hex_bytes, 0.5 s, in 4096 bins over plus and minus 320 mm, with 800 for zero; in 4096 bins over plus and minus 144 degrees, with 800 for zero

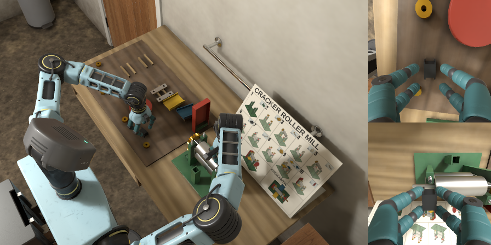R 130 1089 597, 0 100 0, -60 0 80, 17, tips 19 -17 131, 19 16 130, -19 16 130, -19 -17 130. L -179 1241 837, 0 100 0, 70 0 71, 33, tips 19 25 131, 19 -24 131, -19 -25 131, -19 24 131. Base. Camera 2119, 0 82 57, 100 1 0

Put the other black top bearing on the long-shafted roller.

8018028B5802803806FC08008008008008008008008008008008008008018048BF800800800B45800800800800800800800800800800800800800800800
